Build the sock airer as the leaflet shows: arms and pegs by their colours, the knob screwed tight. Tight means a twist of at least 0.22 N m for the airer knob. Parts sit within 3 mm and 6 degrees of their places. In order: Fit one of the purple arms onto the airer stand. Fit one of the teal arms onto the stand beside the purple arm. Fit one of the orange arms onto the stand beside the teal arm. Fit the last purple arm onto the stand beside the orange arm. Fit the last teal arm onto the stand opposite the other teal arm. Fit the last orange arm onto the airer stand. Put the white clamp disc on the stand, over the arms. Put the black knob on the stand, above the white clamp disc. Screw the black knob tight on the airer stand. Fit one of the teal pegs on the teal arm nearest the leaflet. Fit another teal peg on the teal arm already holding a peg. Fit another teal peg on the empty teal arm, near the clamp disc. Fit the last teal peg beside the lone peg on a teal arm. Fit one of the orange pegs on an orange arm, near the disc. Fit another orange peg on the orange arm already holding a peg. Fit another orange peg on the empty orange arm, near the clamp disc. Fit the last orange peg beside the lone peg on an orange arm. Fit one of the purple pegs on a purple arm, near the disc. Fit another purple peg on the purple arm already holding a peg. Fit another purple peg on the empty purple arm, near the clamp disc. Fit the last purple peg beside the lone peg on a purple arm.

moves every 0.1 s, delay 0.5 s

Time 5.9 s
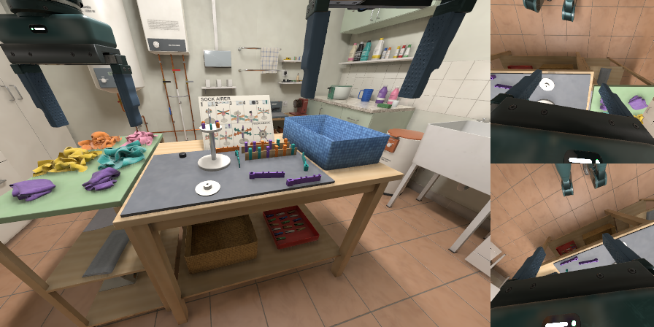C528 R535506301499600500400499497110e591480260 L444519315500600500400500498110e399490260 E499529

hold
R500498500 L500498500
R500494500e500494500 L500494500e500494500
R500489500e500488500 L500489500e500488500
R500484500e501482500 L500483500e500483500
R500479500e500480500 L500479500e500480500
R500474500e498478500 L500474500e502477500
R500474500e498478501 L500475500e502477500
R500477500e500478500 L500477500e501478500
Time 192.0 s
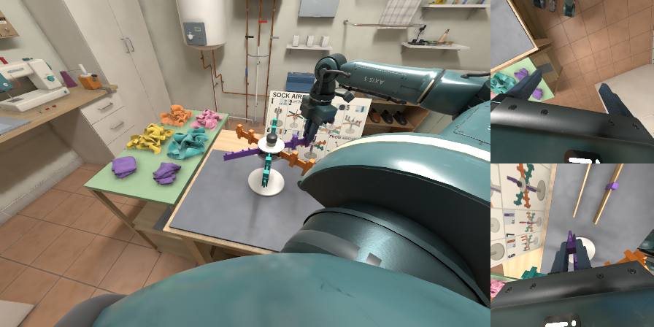C544 R558584370499600500530500405015e606530313 L401512258500600500426500433110e403483187 E458544

hold
R500487500
R501475499500501500500
R506469495500503500500
R514472488500507499500
R524495478500512499500e514492472
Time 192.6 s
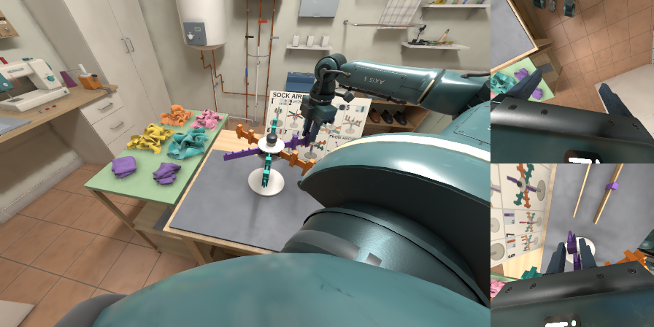C544 R558584370499600500530500405026e606530313 L401512258500600500426500433110e403483187 E458544

R532521471499516500500e518488459
R537534467499519500500e518487451
R538535466500519500503e514488451
R537536466500519500500e510489453
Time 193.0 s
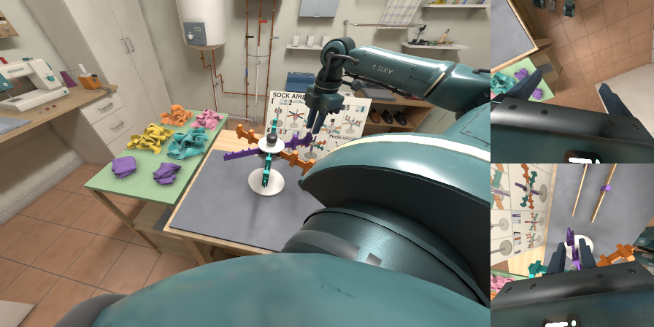C544 R560573367500600500526500403026e608529310 L401512258500600500426499433110e403483187 E458544

R535538468500518500500e506493460
R524545478499512500500e503499480
R513552487499507500500e501504499
R505550495e500506511
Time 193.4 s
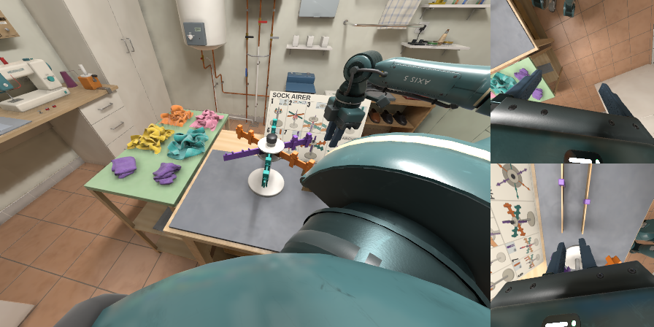C544 R575585354500600500500500400029e615524291 L401513258500600500426499433110e403483187 E458544

R502540499e500506512
R500525500e500505509
R500511500
hold
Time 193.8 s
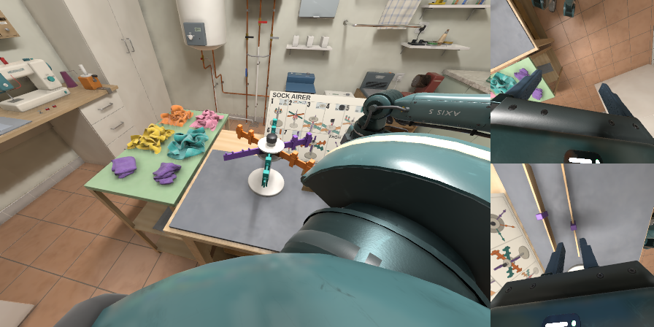C544 R586607344500600499480499402029e616523281 L401513258500600500426500433110e403483187 E458544

R500501500
hold
hold
hold
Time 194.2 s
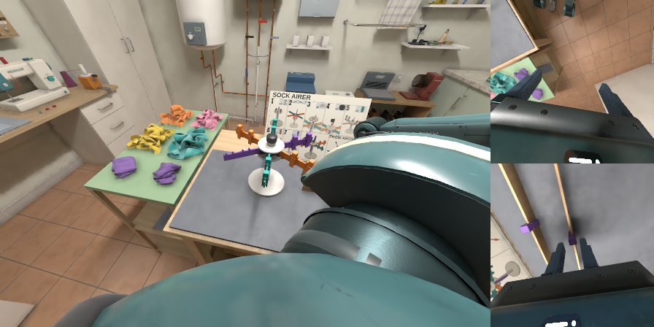C544 R586616344500600499480499402029e616525286 L401513258500600500426500433110e403483187 E458544

R499502500501501500500
R499505499
R499510499
R500513500
R500514500
R500511500
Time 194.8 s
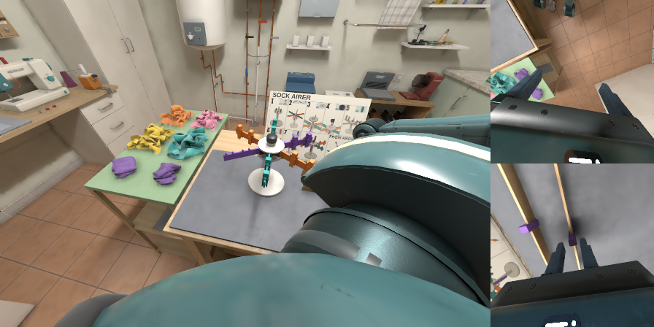C544 R586617344500600500479500402029e616526286 L401513258500600500426500433110e403483187 E458544

R500506500
R500502500
hold
R500500500500500500471
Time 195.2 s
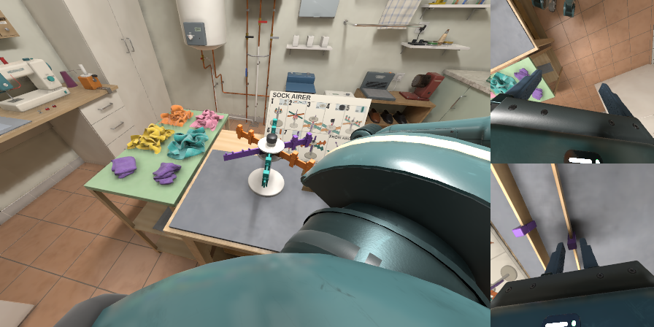C544 R586622344500600500479500402029e616526288 L401513258500600500426499433110e403483187 E458544

hold
hold
hold
hold
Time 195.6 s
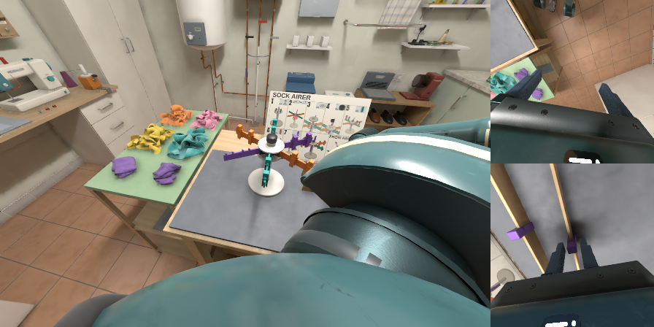C544 R586623344500600500479500402029e616527289 L401513258500600500426500433110e403483187 E458544

hold
R500487500
R499472500e502495486
R491458501500499500500e502495485
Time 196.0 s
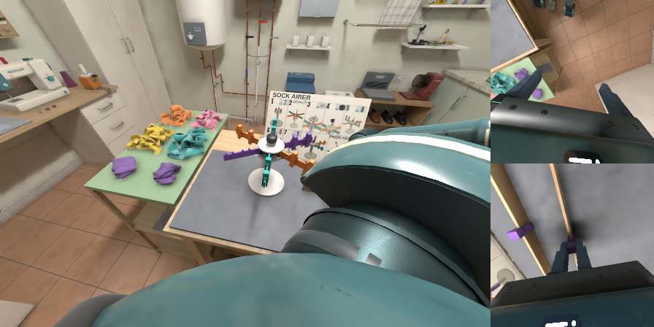C544 R586623344500600500479500402015e616527289 L401513258500600500426500433110e403483187 E458544

R480450502500496500500e501493489
R470448504500494500500e499496500
R463451504499492500500e499500509
R459451505499491500500
R458452505500491500500
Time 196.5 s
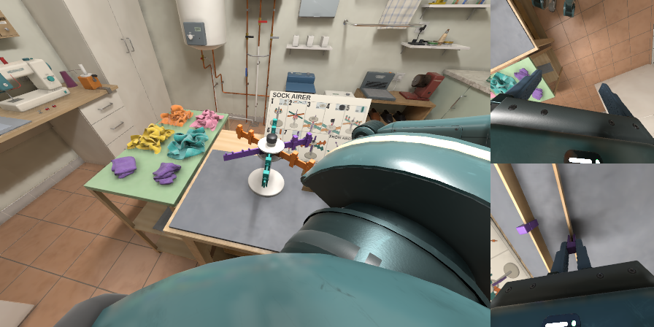C544 R584613344500600500480500402015e616525284 L401513258500600500426499433110e403483187 E458544

R457452505500491500500
R456452505500491501500
R454456505499491501500e483516549
R450460506499490500500
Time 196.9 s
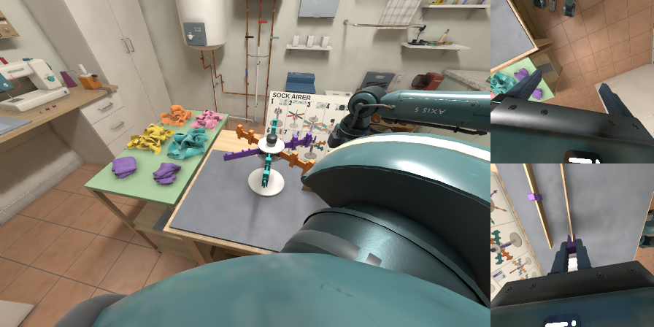C544 R570591346500600500491500400015e616524287 L401513258500600500426499433110e403483187 E458544

R443469507500490500500
R442480506500491500500
R453490505500493500500
R468497503500495501500e471511528
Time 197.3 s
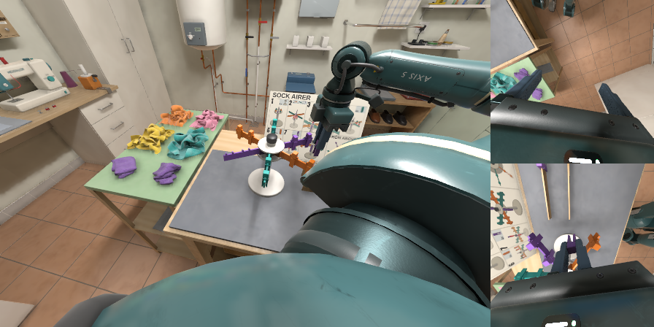C544 R552571347500600500504500400015e611528303 L401513258500600500426499433110e403483187 E458544

R477500502500497501500e482501516 Le500497499
R478500502500497500500e482498514 Le500499499
R477499503500497500500e481499514 Le501501500
R472501503500496500500e477500515
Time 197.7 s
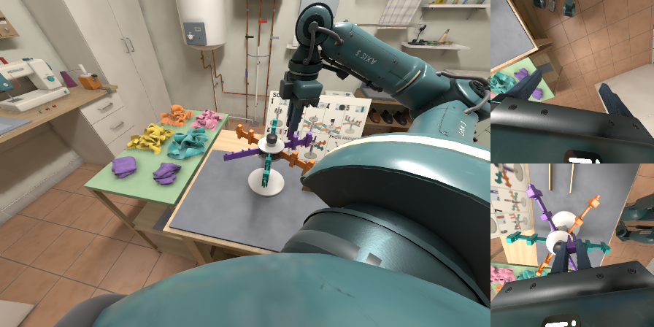C544 R530561350501600500517500401015e594538329 L401513258500600500426499433110e403483186 E458544

R457503504500494501500e464498522 Le500500500
R450509505500493501500e461494521 Le500501500
R466523504501495500500e479496510
R486531502
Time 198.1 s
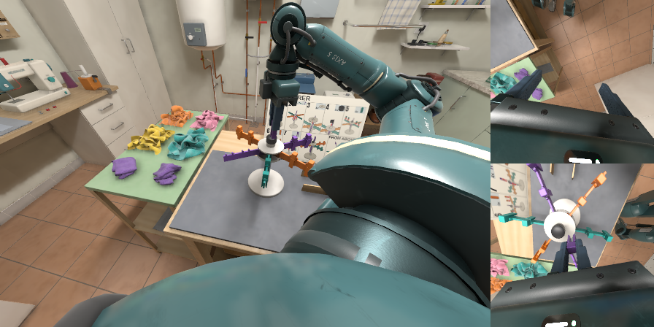C544 R520561351500600500522500402015e586539335 L401513258500600500426500433110e403483186 E458544

R498522500
R501510500
R500503500
hold
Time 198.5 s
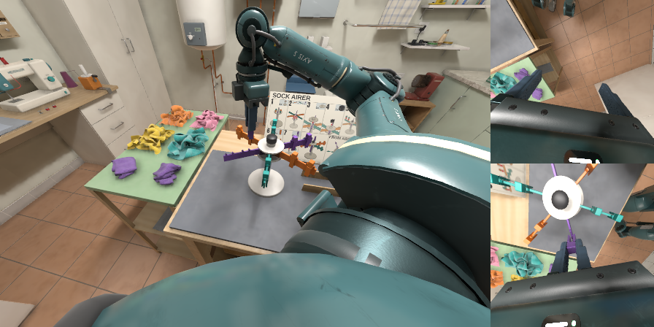C544 R503565352501600500530500404015e573537342 L401513258500600500426500433110e404483186 E458544

hold
R500505499
R500511499499499499500
R501518499
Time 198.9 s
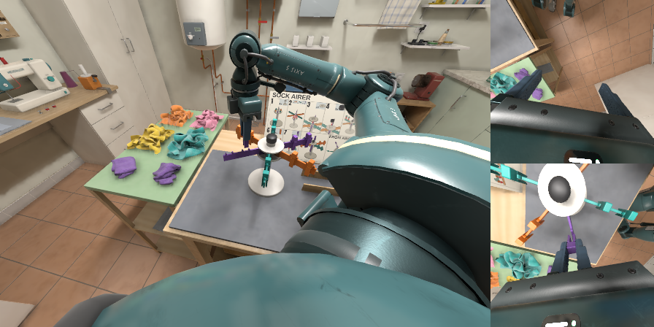C544 R502572353500600501530501405015e573539342 L401513258500600500426499433110e403483187 E458544

R500523499
R500524500
R500522500
R500514500
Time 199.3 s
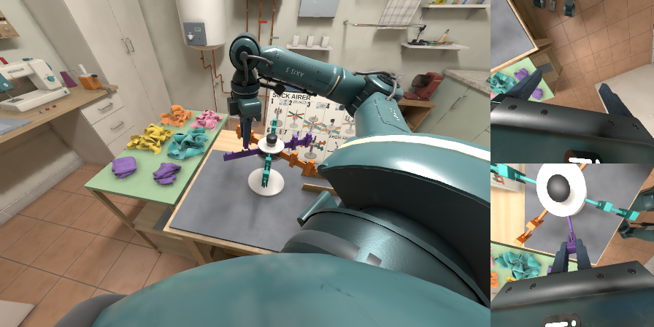C544 R502574352500600500530500405015e574539342 L401513258500600500426499433110e403483187 E458544

hold
hold
R500500500500500500511
hold
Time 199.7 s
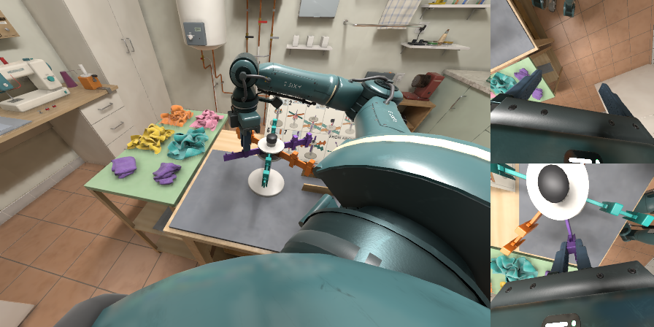C544 R502583352501600500531500405015e575542341 L401513258500600500426500433110e403483187 E458544

hold
hold
hold
hold
R500486500
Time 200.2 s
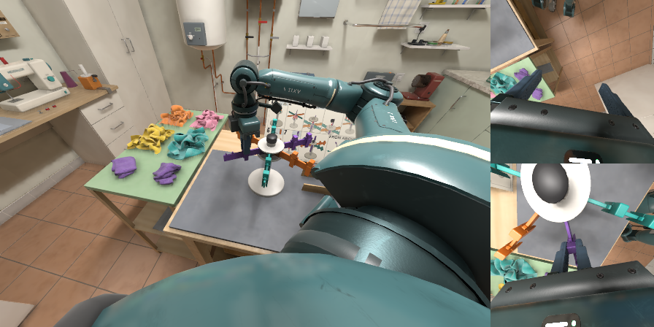C544 R502585352501600500531500405019e575542341 L401513258500600500426500433110e403483187 E458544

R502472500500499500500
R511462501500492500500
R524461503500484500500
R543475505500472500500
R558493505499461500500
